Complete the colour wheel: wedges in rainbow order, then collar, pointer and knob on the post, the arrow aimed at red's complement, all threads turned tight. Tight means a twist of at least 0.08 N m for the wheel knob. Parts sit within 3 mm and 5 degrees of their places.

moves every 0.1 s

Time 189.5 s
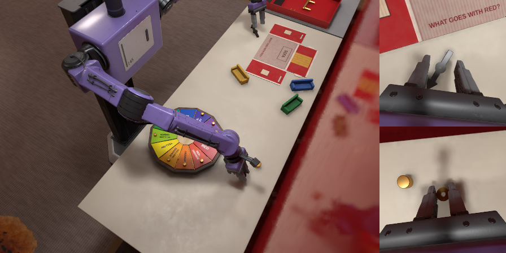C557 R556747353541589481458500409025e459659374 L602744584524591465417500444048e508679585

R455455529500496501500
R448466535501495501500
R443476539501495501500
R441487541501495501500
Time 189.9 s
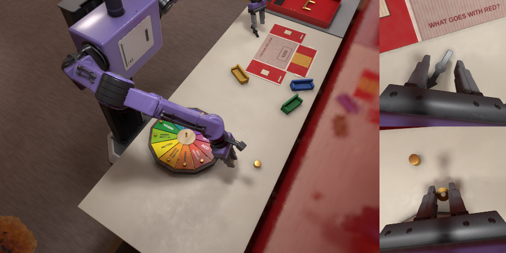C557 R541735362542589482462500407025e448640371 L602744584524590465417500444048e508679585

R440493543501495500500e470455509
R440498544500495501500e474459514
R440500545500495501500e477462517
R441501547500495501500e478467517
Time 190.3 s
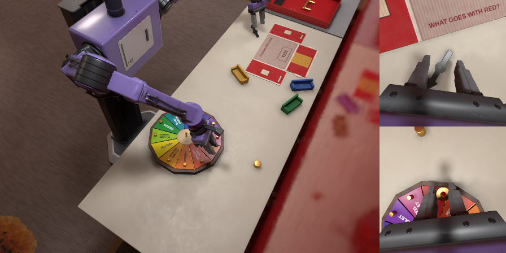C557 R523733374543589485467500406025e439627374 L602744584524590465417500444048e508679585

R443501548501495501500e479472514
R446502550501495500500
R451504549501495500500
R463509542500496500500
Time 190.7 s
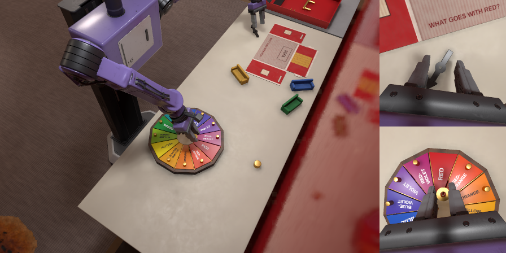C557 R506733389544589487472500404025e433619377 L602744584524590465417500444048e508679585

R475513532
R487512519500498500500
hold
hold
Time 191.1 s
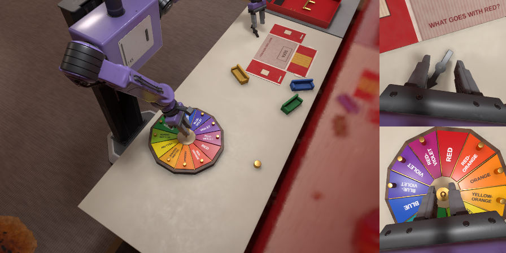C557 R500737397544589488474500403025e433621376 L602744584524591465417500444048e508679585

hold
hold
hold
hold
R501502500500500501500
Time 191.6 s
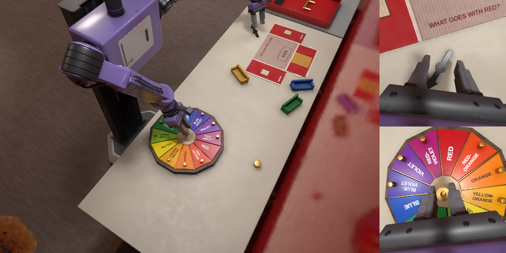C557 R500737397544589488475500403025e433621376 L602744584524591465417500444048e508679585

R501504500
R501505501
R500506500
R500507500
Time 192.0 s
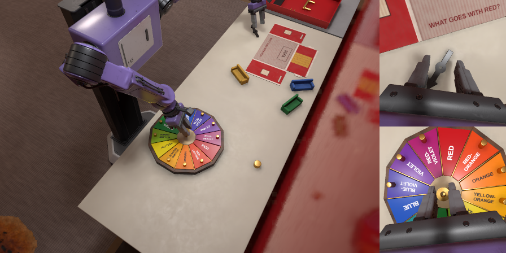C557 R500738397543589488475500403025e435622376 L602744584524591465417500444048e508679585

R499508500
R500508500
R500508500
R500508500
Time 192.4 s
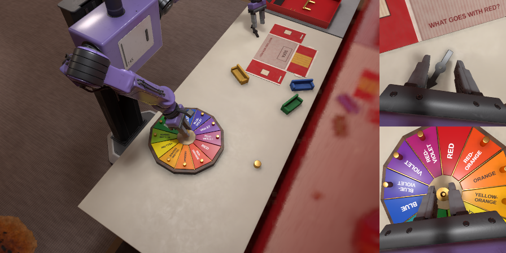C557 R500741397543590488474500403025e436624374 L602744584524591465417500444048e508679585

R500507500
R500507500
R500508500
R500508500
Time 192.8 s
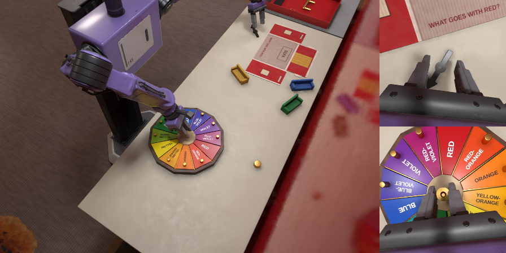C557 R500743397543589488475500403025e438626373 L602744584524590465417500444048e508679585

R500508500
R500508500
R500508500
R500508500
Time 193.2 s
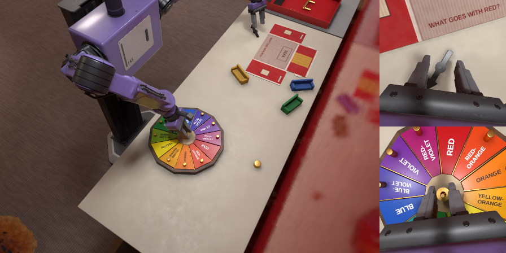C557 R500746397543589488475500403025e439628372 L602744584524590465417500444048e508679585

R500507500
hold
hold
hold
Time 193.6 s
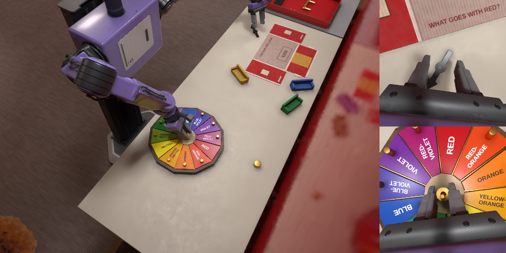C557 R500747397543589488475500403025e440629372 L602744584524591465417500444048e508679585

R500500500500500500516 L499507501
L498515501e505492499
L497523502
L497527503e520471488
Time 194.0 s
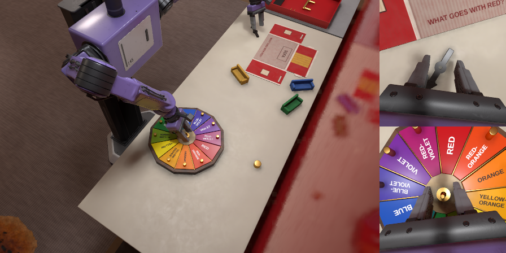C557 R500747397543589488475500403041e440630372 L601748584524591465417500444048e509677585

L499525504
L500521504
L501515502
hold
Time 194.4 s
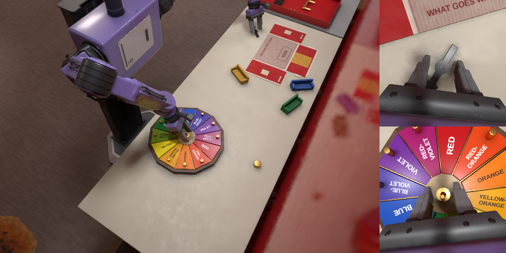C557 R500747397543589488475500403041e440629372 L601755585524591465417500444048e515670581

R499500500
hold
hold
L500500500500500500460
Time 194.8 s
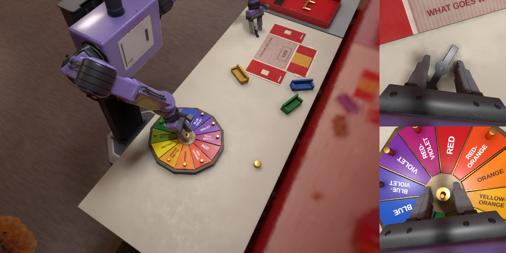C557 R500747397543589488475500403041e440630371 L601755585524590465417500444048e516670580

L500500500500500500460
L500500500500500500460
L499500500500500500490
L499500500500500500490
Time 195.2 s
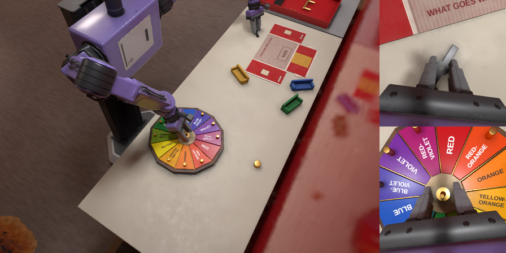C557 R500747397543589488475500403041e440630371 L601755585524590465417500444026e516670580

R500500500 L499500500500500501490
hold
hold
L500500500500500500500
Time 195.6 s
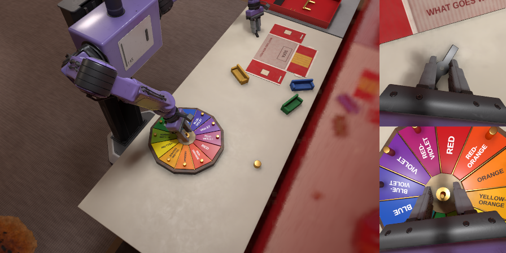C557 R500747397543589488475500403041e440630371 L601755585523591465417500444026e516670580

hold
hold
hold
hold
R500490500e496490507 L500490496e488507510
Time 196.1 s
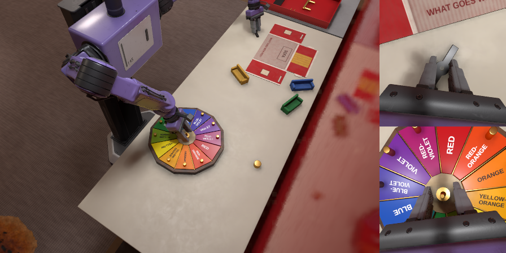C557 R500747397543589488475500403041e440630371 L601755585524591465417500444026e516670580

R500480500 L500480492
R498468496500502500500 L501467484
R495460489500505501500 L502456479500497500500
R492457478500509501500 L502450472501495500500
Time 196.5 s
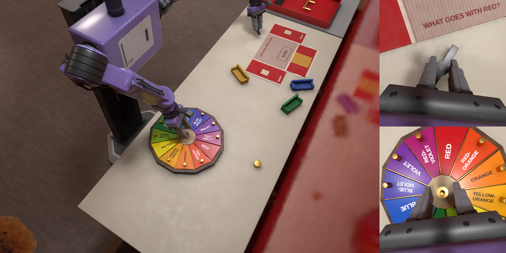C557 R499738396542590487472500404041e435623375 L601746580523590464417499443026e508677585

R487462461501513502500e459469513 L502448463502491500500
R481470447501516502500e457478506 L500454450501489500500
R477478436501518502500e457486499 L498464438501487499500
R475483431501518502500e459493494 L495476430500486499500
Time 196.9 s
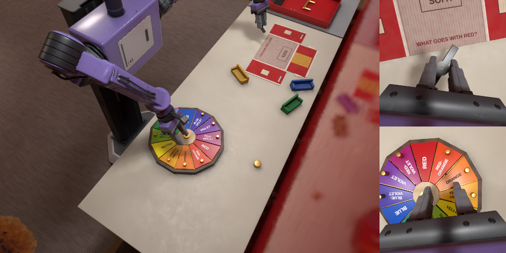C557 R494728380538591482457500410041e422615377 L602733565527591468425500434026e503682588

R474486429501519502500 L492487426500485499500
R474487429501519502500 L489495424499484500500
R474487430501519502500 L485498424499482500500
R475488434501518502500 L481500424499481500500
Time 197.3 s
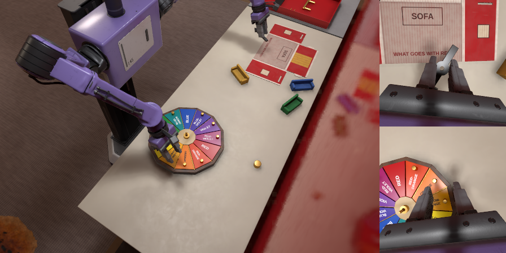C557 R487724359533591476440501420041e410615374 L599731542533591474437500422026e503682588

R478490444501515502500 L477500426499480500500
R483492457500511502500 L473500428499479500500
R490495474500507501500 L469500430499477500500
L465500432499476500500
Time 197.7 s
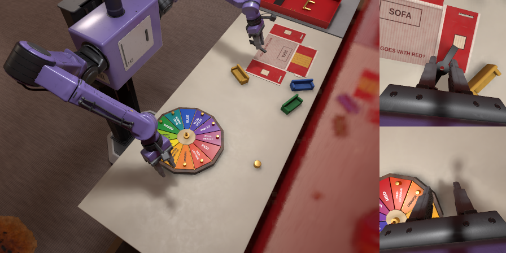C557 R482722346528592473431500428041e403617371 L591730519538591482456501410026e507677586

L461501434499475500500
L458501437499474501500
L454501440499472501500
L450501442499471501500
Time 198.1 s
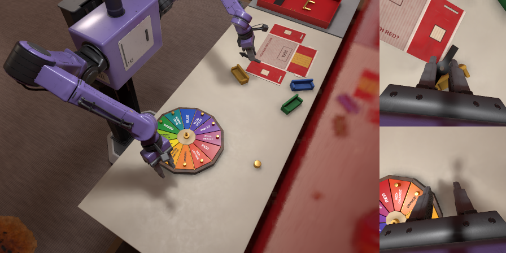C557 R482722345528592473430500428041e403617371 L579730500542591493483500402026e518663578

L446500445500470500500
L442500449500469500500
L439500453500468500500
L436501457499466500500
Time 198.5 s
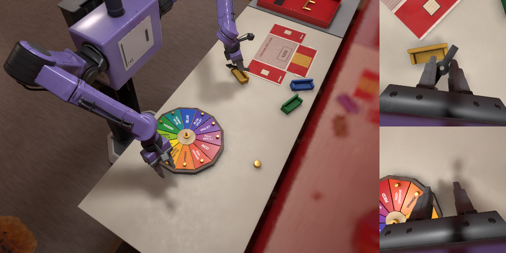C557 R482722345528592473430500428041e403617371 L562730483542590507515501401026e529650559

L434501462499465500500
L435501467499466500500
L442500475499471500500
R500500500 L455500483500477501500
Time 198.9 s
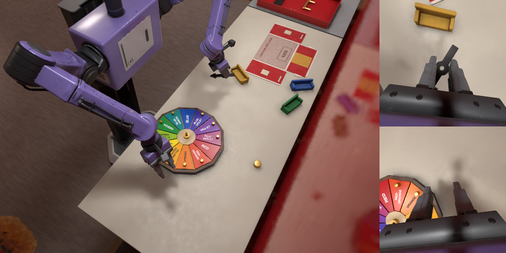C557 R482722345528592473430500428041e403617371 L543731473538590520547500412026e535645538

L472499491
hold
hold
L499500500
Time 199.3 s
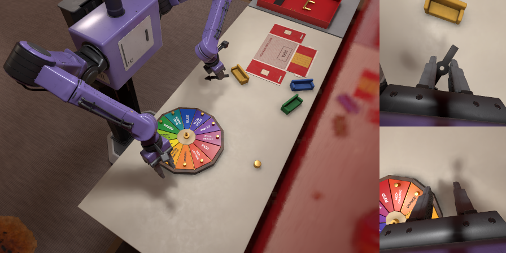C557 R482722345528592473430500428041e403617371 L538731471535591524555500417026e535645532

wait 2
B500500499
B500500492
B500500481
R499500500 L500500499 B500500467
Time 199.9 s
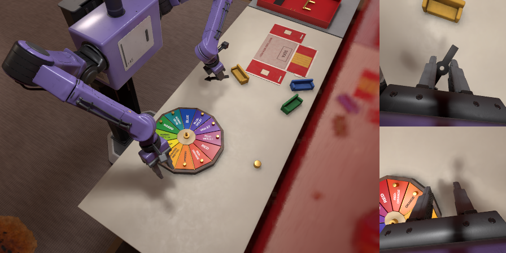C557 R480722344528592473430500429041e401617371 L538731470535591523554500416026e537645530

R498500499 B500500455
B500500444
R498500499 B500500434
B500500427
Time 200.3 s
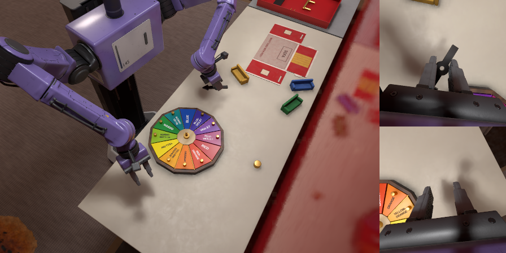C557 R462722338524592469421500439041e385617375 L535731455538591518543500410026e542645512

L500500499 B500500421
R499500500 B499500417
R499500500 L499499499 B499500415
L499499500 B499500415
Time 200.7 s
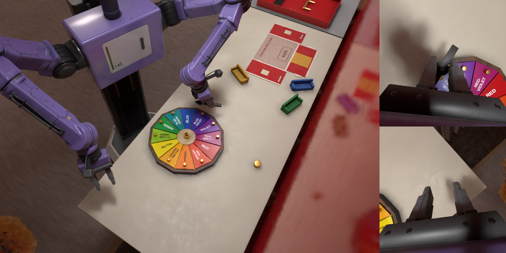C557 R425722332516592464408500460041e362617386 L525731427541591509519501402026e546645484

B500500417
B499500422
B499500429
B499500437
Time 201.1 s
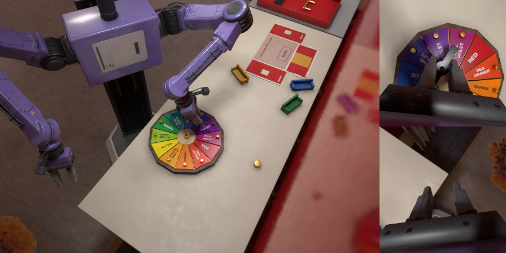C557 R392722335508592462402500481041e342617401 L510731406542591499497501400026e544645457

B500500446
R501500500 L501500501 B499500457
B499500470
R502499500 B499500483
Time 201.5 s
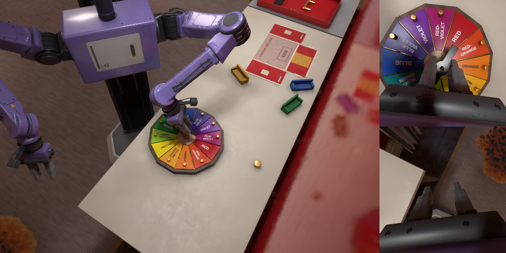C557 R373722340503592461400500494041e333617412 L500731395542591494485501401026e540645442

R502499500
L502500501
R502500499
hold
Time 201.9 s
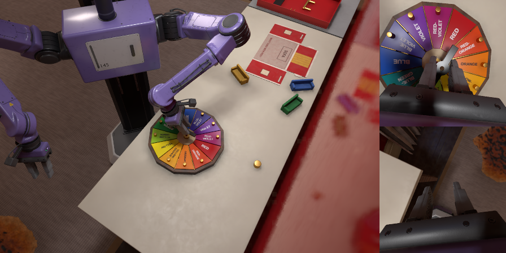C557 R372722340502592461400500495041e332617413 L499731395542591493484500401026e539645441

hold
hold
L501506503
L502513505
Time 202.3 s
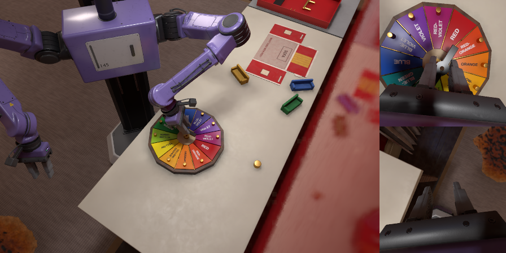C557 R373722340502592461400500495041e332617413 L500731395542591493484500401026e539645441

L503518508
L503518508
L502513506
hold
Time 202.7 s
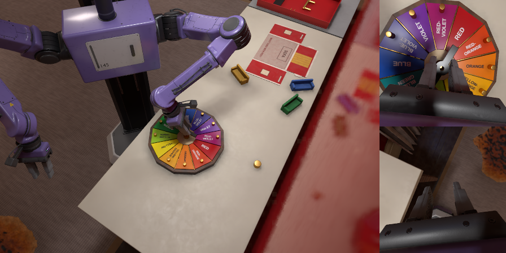C557 R373722340502592461400500495041e332617413 L500736397542591493484500401026e540647441

hold
hold
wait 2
L500502500499500500500
L500504499
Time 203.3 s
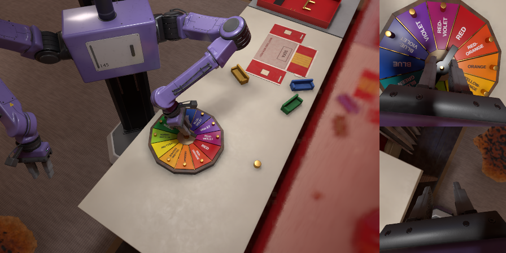C557 R373722340502592461400500495041e332617413 L500737397542591493484500401026e540648441

L500506499
L500506499
L500507500
L500507500
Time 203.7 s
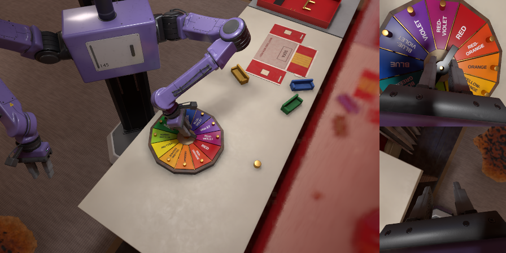C557 R373722340502592461400500495041e332617413 L500739397542591493484500401026e540649440

L500508500
L500509500
L500508500
L500508500
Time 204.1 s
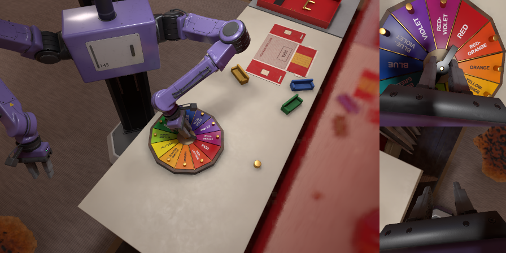C557 R373722340502592461400500495041e332617413 L500741397542591493484500401026e540650439

L500508500
L500508500
L500508500
hold
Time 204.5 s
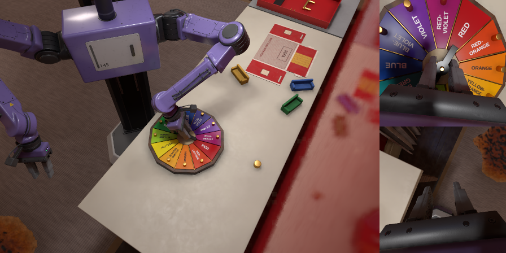C557 R373722340502592461400500495041e332617413 L500744397542591493484500401026e540652438

hold
L500501500
hold
hold
L500501500500500501517
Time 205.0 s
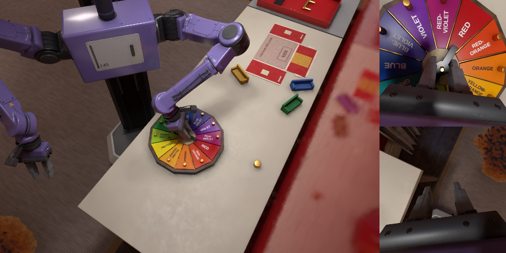C557 R373722340502592461400500495041e332617413 L500744397542591493484500401026e540652438

hold
hold
L500500500500500500500
L500496500
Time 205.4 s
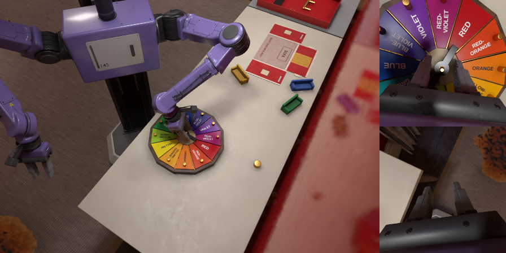C557 R373722340502592461400500495041e332617413 L500744397541591493484499401043e540652438

L500485500
L504473498500499501500
L517465493500496504500
L534466487501493507500
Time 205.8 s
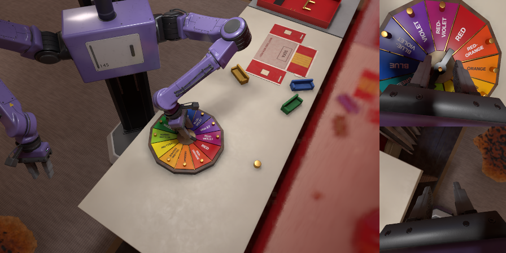C557 R373722340502592461400500495041e332617413 L503737396540592493485499401043e541649441

L551475480501490509500
L562486475502489510500
L568495472501489510500
L570499471501488511509
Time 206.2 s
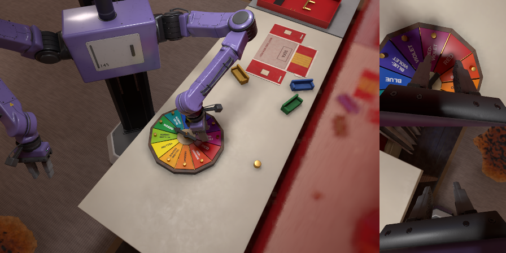C557 R373722340502592461400500495041e332617413 L521732389530595499497500400043e549650453

L570500471500488511500
L571500471500488511500
L571501471499489510500
L571502470499489510500
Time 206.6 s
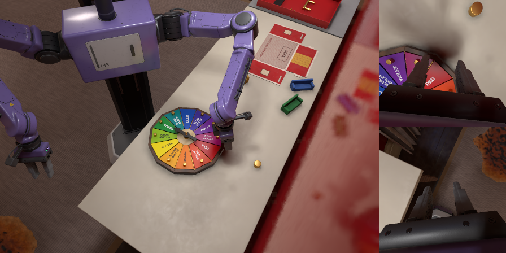C557 R373722340502592461400500495041e332617413 L540732381519598502508500400052e552654457

L571503470498489510500
L569507470498488510500
L565517471498488510500
L557528474498489510500
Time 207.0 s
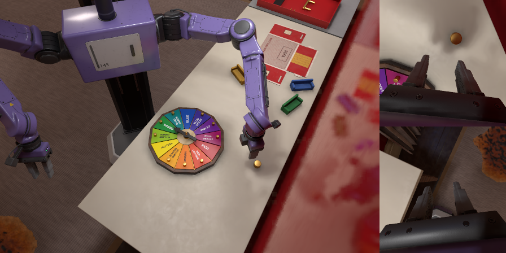C557 R373722340502592461400500495041e332617413 L564735372507600502522501402052e550658452

L543534480497491508500
L528534487497493506500
L514525493
hold
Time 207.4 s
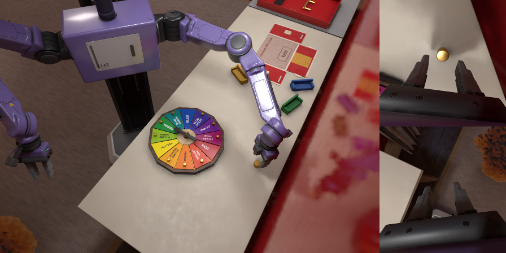C557 R373722340502592461400500495041e332617413 L574745368500600500529500404052e547666444

hold
hold
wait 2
L499501500
L499507500
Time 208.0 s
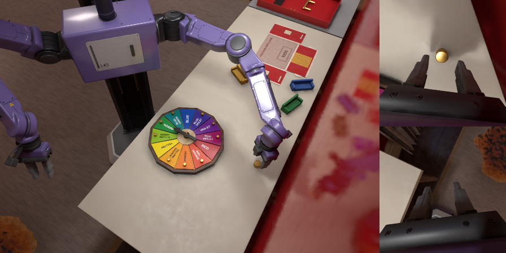C557 R373722340502592461400500495041e332617413 L574745368500600500529500404052e547667444

L499514501500499500500
L499522501
L499526501
L499525500
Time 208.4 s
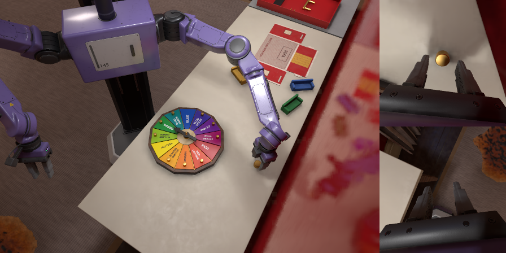C557 R373722340502592461400500495041e332617413 L573751368500600500530500405052e547670443

L499521500
hold
L500506500
hold
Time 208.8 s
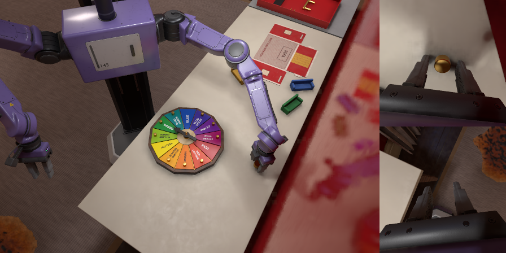C557 R373722340502592461400500495041e332617413 L573756368500600500530500405052e546672442

hold
L500500500501500500460
L500500500501500500460
L500500500500500500468
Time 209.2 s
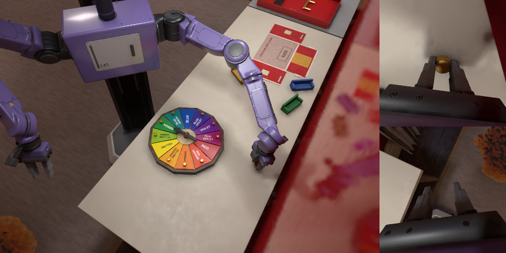C557 R373722340502592461400500495041e332617413 L573756368500600500530500405029e546673442

L500500500500500500500
hold
hold
hold
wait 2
